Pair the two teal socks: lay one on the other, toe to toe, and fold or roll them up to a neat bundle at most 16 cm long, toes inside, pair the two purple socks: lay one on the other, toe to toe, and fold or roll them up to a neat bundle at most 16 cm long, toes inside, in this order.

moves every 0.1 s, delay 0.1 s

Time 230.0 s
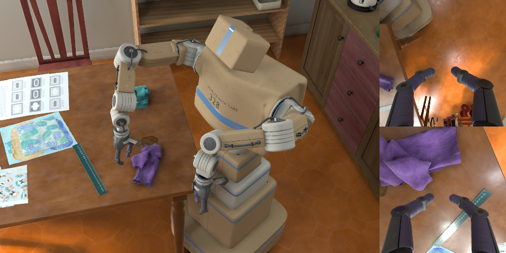C546 R433854548496600493458492410040t500471646i500527647e437765606 L508836474493600497525499403031t500524646i500477647e566747479

R520483544506477497500t500500501e496483527
R522488546506476496500t500501500
R524495544502477495500
R524501539496478494500t500501500i500499500
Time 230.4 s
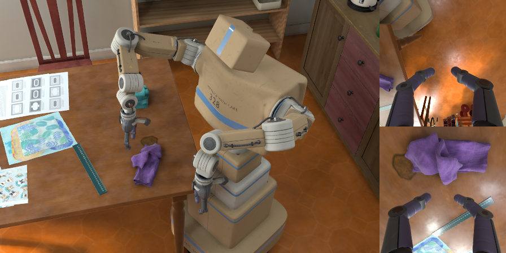C546 R440848566499600498489498401043t500470646i500529647e434760620 L508836474493600497525499403031t500524646i500477647e566747479

R523506533490479493500
R522509527487480493500t500501500
R522512524484480493500i500499500
R521511521484482494500
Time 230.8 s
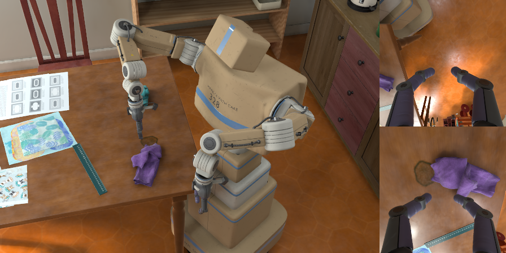C546 R449851578510598484517482403041t500471646i500529647e430768643 L508836474493600497525499403031t500524646i500477647e566747479

R516508516488488496500
R510504509493493498500
R506502504497497499500
hold
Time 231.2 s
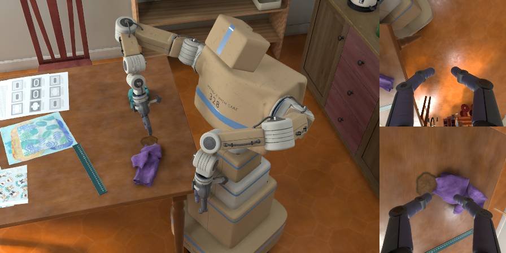C546 R455854584519594471531466411040t500471646i500528647e432774655 L508836475493600497525499403031t500524646i500477647e566747479

hold
hold
R500500499502499502500t500505500i500495500
R499502498504499503500e497492483
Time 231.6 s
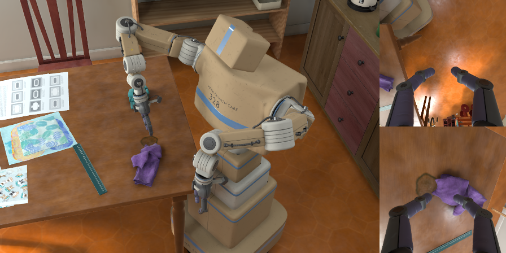C546 R455854584518594472532467411038t500472646i500527647e431774654 L508836475493600497525499403031t500524646i500477647e566747479

R498507496508498505500t500505500i500495500
R496510495512498508500t500505500i500495500
R496513493514498509500t500501500i500498500
R496514493514498509500t500508497i500487496
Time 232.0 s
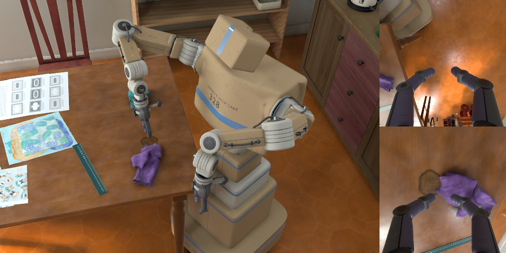C546 R453859582510599487537484408026t500478646i500521647e430769638 L508836474493600497525499403031t500524646i500477647e566747479

R497514495512498508500t500501500i500499500
R498513497510498506500t500508498i500488496
R499514499t500497501i500503501
R500516500502499502500t500498501i500504501
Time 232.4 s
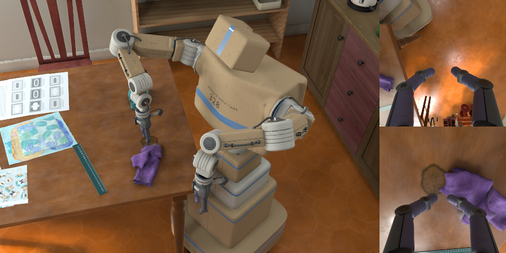C546 R451865580502600501540500408013t500484644i500513644e430770623 L508836474493600497525499403031t500524646i500477647e566747479

R500516501
R500514500
R501512500i500501501
R501509500e499504497
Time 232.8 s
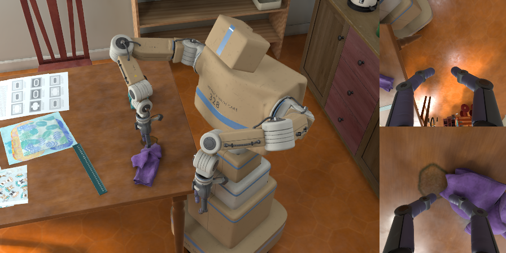C546 R451872580501600501540501408022t500480646i500519646e430774621 L508836474493600497525499403031t500524646i500477647e566747479

hold
hold
R501500501
hold
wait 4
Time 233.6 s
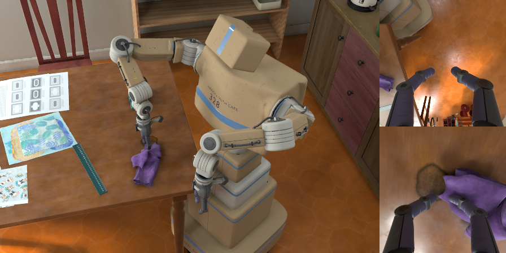C546 R451873580501600501540500408022t500480646i500519647e430774620 L508836474493600497525499403031t500524646i500477647e566747479

Ri500501501
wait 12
Ri500502501
Ri500502502
hold
hold
Rt500502500i500498501
R501501500t500504500i500494500
R502501499t500504500
R502501499t500504500i500494500
R502500498t500504500i500495500
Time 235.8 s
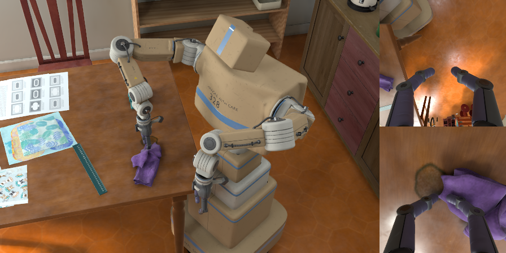C546 R451873580501600500540500408012t500484646i500513646e430774620 L508836474493600497525499403031t500524646i500477647e566747479

R502500498t500504500i500496500
R502501498t500505500i500496500
R502501498t500505500i500496500
R502500498t500505500i500497501
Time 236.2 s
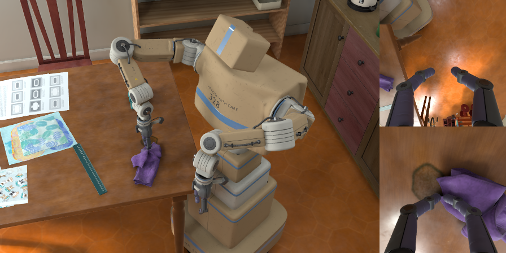C546 R452873578501600501540500408000t500490646i500507646e430775618 L508836474493600497525499403031t500524646i500477647e566747479

R502500499t500505500i500497501
R501501500t500505500i500497501
Rt500505500i500497501
Rt500506499i500496500
